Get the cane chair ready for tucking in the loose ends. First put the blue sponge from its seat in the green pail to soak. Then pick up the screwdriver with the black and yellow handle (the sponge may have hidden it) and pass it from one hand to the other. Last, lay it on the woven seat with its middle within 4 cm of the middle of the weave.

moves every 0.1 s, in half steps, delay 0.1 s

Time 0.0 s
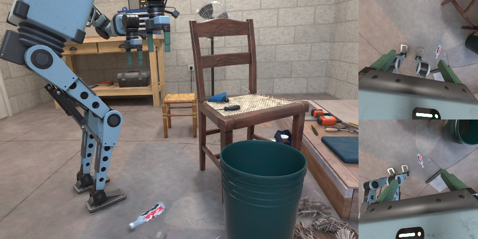C518 R479514512499600499562500421110e488417447 L439531586499600500562501422110e390479645

hold
R500502500 L500502500
R500508500e500508500 L500508500e500508500
R499516498e502512501 L498516499e500518500
R500522500e506516505 L498522499e500526500
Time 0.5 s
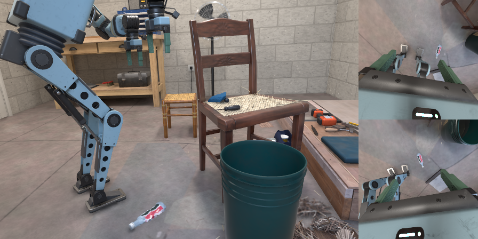C518 R479516511499600499562500421110e488419447 L439533586499600500562501422110e390481645

R498526501e508520506 L500526500e501532502
R498534501e509526508 L500534500e502540501
R500540500e509532508 L500540500e502546501
R500546500e502546501 L500546500e500548500
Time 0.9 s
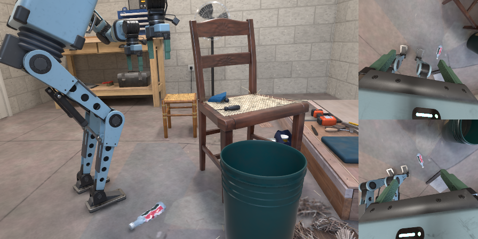C518 R479523511499600499562500421110e489425448 L438541586499600500562501422110e390490645

R500552500499500502500e491564492 L500550500498500501500e499546498
R497554497e491568490 L500550500e498544499
R496546495497500503500e497550497 L500542500500500500500e500542500
R494542495497500503500e505538503 L500538500e502542499
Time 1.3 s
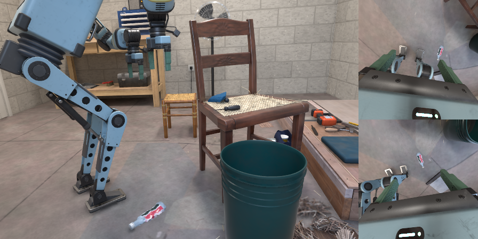C518 R479534511497600498562500421110e488438447 L438551586499600500562501422110e390499645

R493542496497500503500e506536505 L500538500e502542499
R493542496499500502500e503540503 L500540500e502542499
R494540495499500502500e506536505 L500538500e502542501
R497542497497500503500e508538506 L500540500e502542501
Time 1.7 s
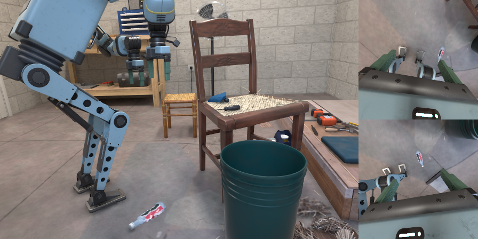C518 R477543510495600496562500421110e489446448 L438560586499600500562501422110e390509645

R494546495497500505500e503546503 L501544502e502542501
R493546496497500505500e503542503 L500542500e502544501
R495546497499500502500e506544505 L500542500e502546499
R492548494497500503500e506542505 L502542499e502546501
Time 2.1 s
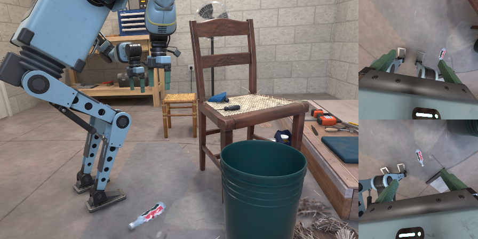C518 R476553509492599494562500421110e490456449 L438569586499600500562501422110e391518646

R497544497497500503500e508538506 L501540502e504544501
R495548497497500505500e506546505 L500542500e502546501
R495548497497500503500e505548503 L500544500e502546501
R497546497497500503500e506544505 L500542500e504546501
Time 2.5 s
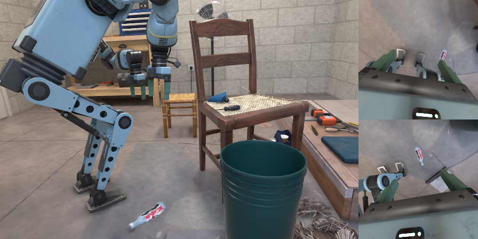C518 R475563508490599492562500421110e491466450 L438579586499600500562501422110e391528646

R497546497497500503500e508542506 L500538500e505546503
R497546497497500503500e511540507 L500538500e505548503
R495546497497500505500e511540509 L500540500e505550503
R495550497497500505500e508548506 L500544500e505550503
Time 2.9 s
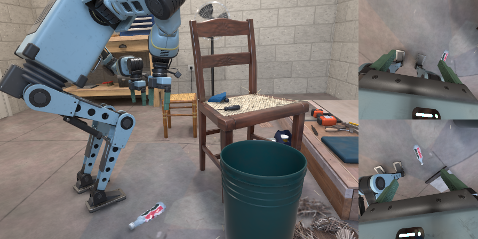C518 R474573507487599489562500421110e493475451 L438587586499600500562501422110e392539647

R495552497e508548506 L500542500e507550502
R495552497497500503500e506550507 L500542500e507550502
R498552499497500503500e506552507 L501544502e505552503
R497550497497500505500e511544509 L501542502e507552502
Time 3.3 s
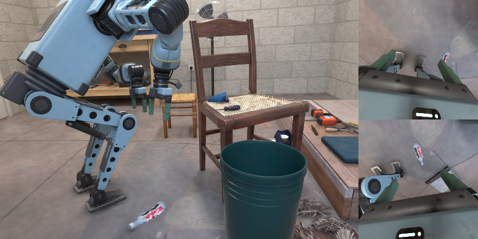C518 R473585507484598487562500421110e495486452 L438597586499600500562501422110e393550648

R497548497497500505500e514542511 L502540499e507550502
R499548498497500503500e511546509 L500540500e507550502
R497548497497500503500e511546509 L500540500e507550502
R498548499497500503500e508548506 L500540500e507550502
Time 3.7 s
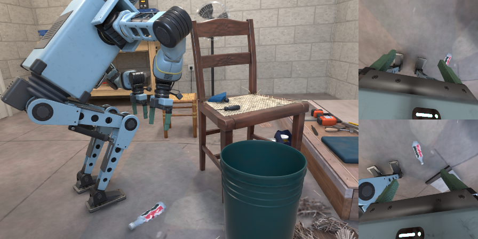C518 R473595506481597485562500421110e497496454 L439605586499600500562501422110e395561648

R498546499e514542511 L502538499e509550502
R498546499499500502500e513542509 L501540502e507548502
R500544500499500502500e514540511 L501540502e507546502
R500542500497500503500e511542507 L500540500e507544502
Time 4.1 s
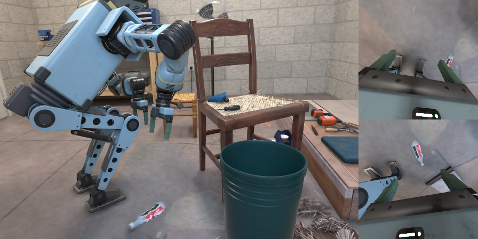C518 R472606506479596483562500421110e500505456 L439614587499600500562501422110e396572649

R500540500497500503500e511538509 L502538499e506544500
R502536501e514530511 L500538500e504542501
R502530501e519520515 L500534500e504538501
R502522501e522510518 L500528500502500499500e505534503
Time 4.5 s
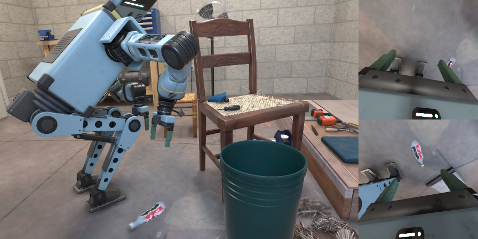C518 R473613506478596482562499421110e503512459 L439622587499600500562501422110e397581649

R501516502501500502500e514508512 L500522500e504524501
R502510501e506508505 L500516500e500514500
R500506500e500508500 L500510500e498506501
Re500504500
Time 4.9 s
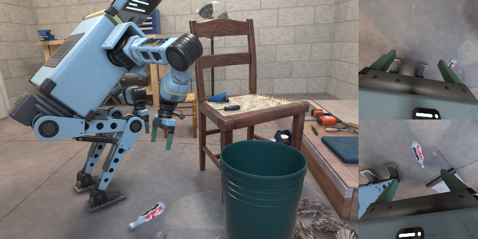C518 R473616506477596482562500421110e505513461 L439626587499600500562501422110e398584649

hold
L500502500
hold
hold
R513490509500502500500
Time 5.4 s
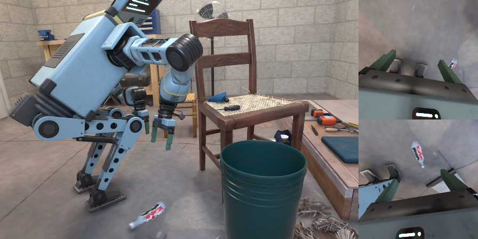C518 R473616506477596482562500421110e505513461 L439626587499600501562501422110e398584649

R528476517500506500500
R544458527500508500500
R557446535501510502500
R565440541501512502500
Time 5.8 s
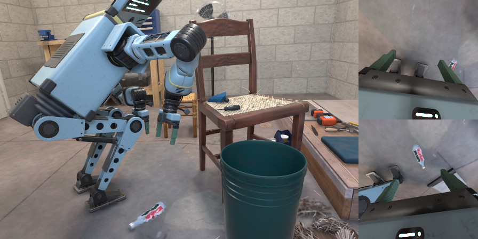C518 R482607512476596484557501418110e510501468 L439626587499600501562501422110e398584649

R569436542502514501500
R569436542502514501500
R570436544501514502500
R568436544501514502500
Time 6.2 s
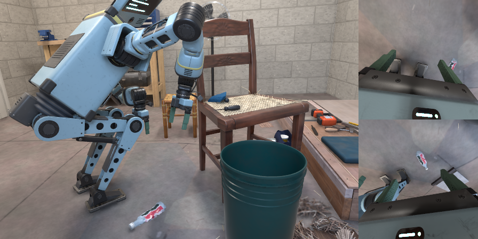C518 R497594521474596488548502412110e510487473 L439626587499600501562501422110e398584649

R568434544501514502500
R567436542501514502500
R570438544502514501500
R570440546502514501500
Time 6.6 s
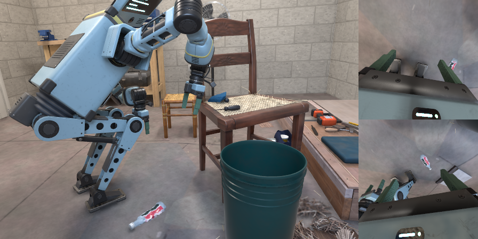C518 R512579531472596492539503408110e510482475 L439626587499600501562501422110e398584649

R572444551501514502500
R570452558501514502500
R569462563501514502500
R569470571501514502500
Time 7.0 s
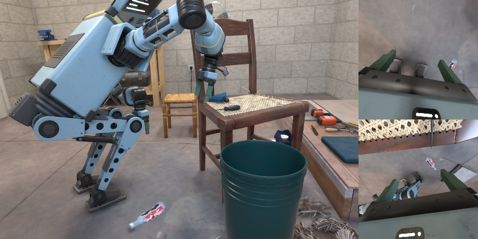C518 R527569544470595495529504404110e514478486 L439626587499600501562501422110e398584649

R567480576502514501500
R566488580502514501500
R565496583501514502500
R561504586501514502500e534538578
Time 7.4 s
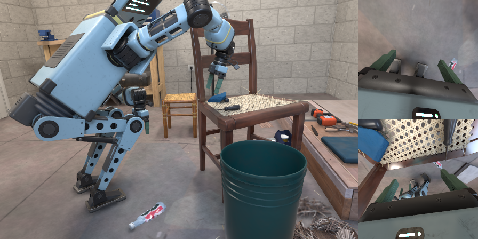C518 R541565561467595499519505402110e521478504 L439626587499600501562501422110e398584649

R559508585502514501500e534560565
R557508579502514501500e529564562
R554508574501512502500e522562566
R542506556500510500500e514550554
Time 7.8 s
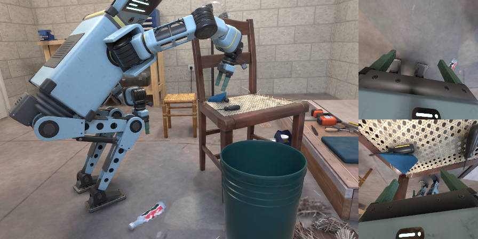C518 R553567579465594503509507401110e527491519 L439626587499600501562501422110e397584649

R529506539500508500500e507538536
R516502518
R506502505
hold
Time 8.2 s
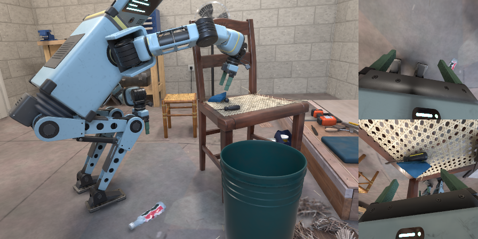C518 R557567584465594504506507400110e528496525 L439626587499600501562501422110e398585649

hold
R496514499
R490528501
R484546501
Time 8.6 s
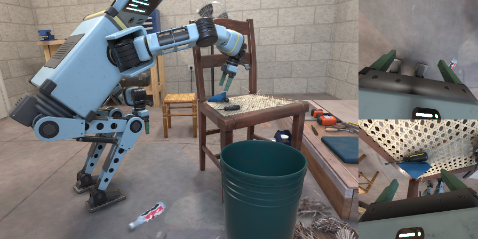C518 R556570584465594504506507400110e528497524 L439626587499600501562501422110e398585649

R480556502
R480552502
R482542501
R485532500502500499500
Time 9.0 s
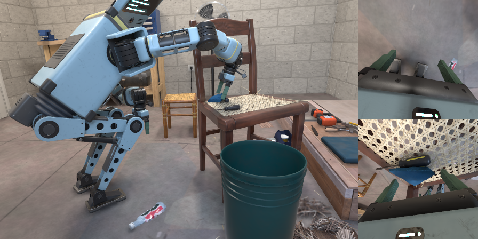C518 R552581585465594504506506400110e529501524 L439626587499600501562501422110e398585649

R490526501502502499460
R494516502500502500460
R498506501500500500460
R500502500500500500460
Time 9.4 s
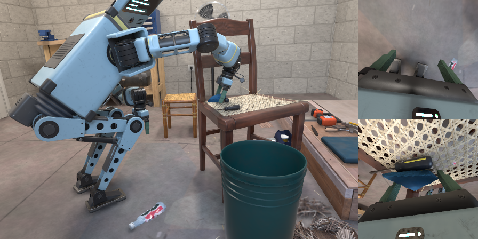C518 R550585585466594505505507400081e529503524 L439626587499600501562501422110e398585649

R500502500500500500460
R500502500500500500490
R500502500500500500490
R500504500500500500490
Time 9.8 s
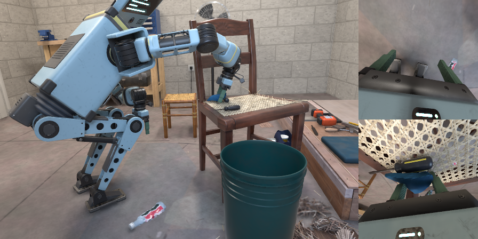C518 R550585585466594505505507400057e529503524 L439626587499600501562501422110e398585649

R500500500500500500490
R500484500500500500490
R501466498500500500490
R502446493500500500490
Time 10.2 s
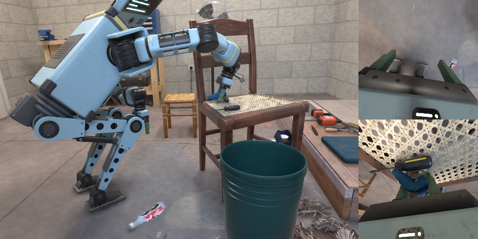C518 R551582585466594505505507400041e529501523 L439626587499600501562501422110e398585649

R502434487500500500490
R501432470500500500490
R504440457500500500490
R504456459500500500490
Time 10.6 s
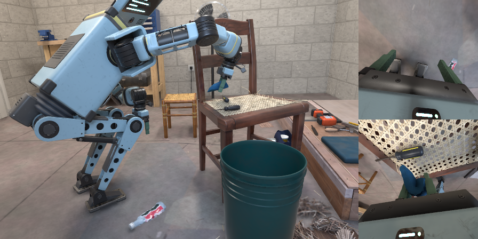C518 R551568579466594505505507400025e528494515 L439626587499600501562501422110e398585649

R502472472500498500490
R502486485498500501490
R500496494498500501491
R500500500
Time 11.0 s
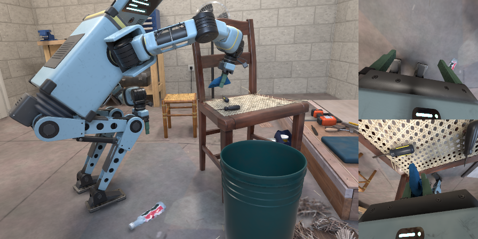C518 R552564575466594504505507400015e527492512 L439626587499600501562501422110e398585649

hold
R501500498
R502502480499504498500
R506502458498506494500
R511502432497510490500
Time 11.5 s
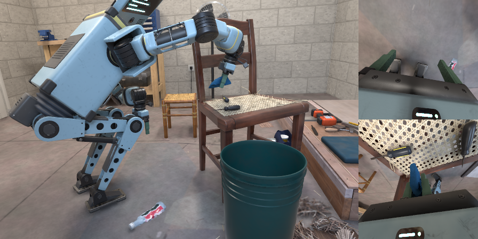C518 R552565570468595505503506400015e526492507 L439626587499600501562501422110e398585649

R512502409494514487500
R514504395492516486500
R516504393491516484500
R516506393491516484500
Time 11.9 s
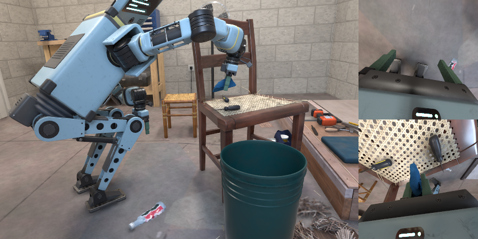C518 R555565549479598503492501400015e521492489 L439626587499600500562501422110e398585649

R515504389491516484500
R515504389491516484500
R515504391491516484500
R515506389492516486500
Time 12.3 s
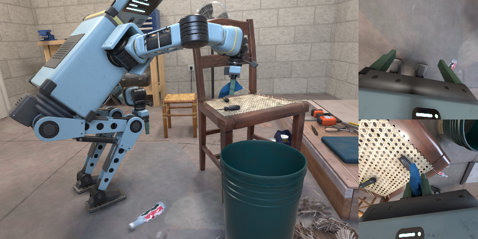C518 R559566525491600499480497402015e512500470 L439626587499600501562501422110e398585649

R515506391493516485500
R515510391493516485500e449584442
R516514388492514486500e448578453
R516518388492514486500
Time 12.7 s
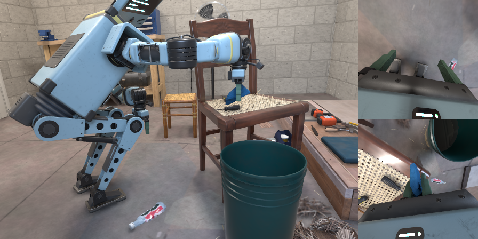C518 R562568502502600496469496405015e500518457 L439626587499600501562501422110e397584649

R515522389493514485500
R515524391496514487500
R513528392494512487500
R514532393494512487500
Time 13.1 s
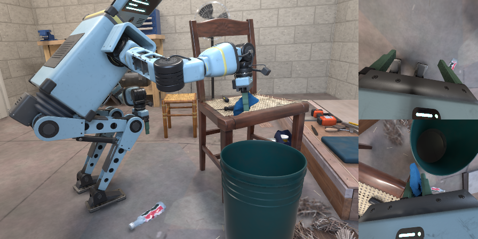C518 R565574479511599492459497409015e490532451 L439626587499600501562501422110e397584649

R514536395497512489500
R514544400497510489500
R515552404497508489500
R515562418497508490500
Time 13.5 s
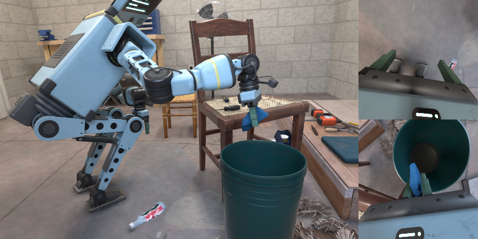C518 R568584457518598489452499412015e482539450 L439626587499600501562501422110e397584649

R514570437498506494500e489508499
R513578454498504494500
R514580469
R513584479
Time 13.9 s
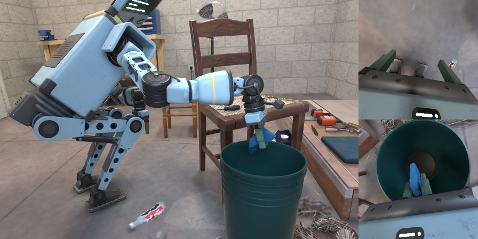C518 R571600446522597487449500414015e482541450 L439626587499600501562501422110e397584649

R514584490
R513586494
R513588494
R510588493
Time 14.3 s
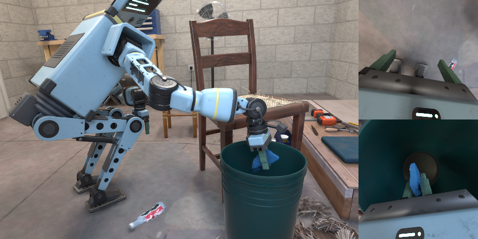C518 R573619444522597487449500414015e487546456 L439626587499600501562501422110e397584649

R510588493
R511586495
R511582495
R509568495
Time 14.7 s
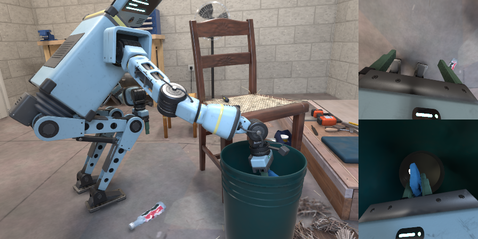C518 R576638443522597487449500414015e494555467 L439626587499600501562501422110e397584649

R505550496500502500540
R504524499500502500540
R502506499500500500540
R500500500500500500540
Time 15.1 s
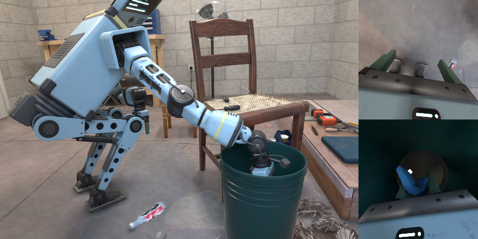C518 R577644442522597487449500414053e500557475 L439626587499600501562501422110e397584649

R500500500500500500540
R500500500500500500540
R500500500500500500528
hold
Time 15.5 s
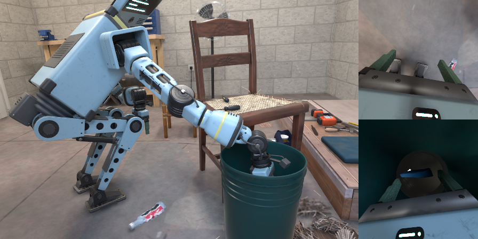C518 R577644442522597487449500414110e500557475 L439626587499600501562501422110e397584649

hold
hold
hold
hold
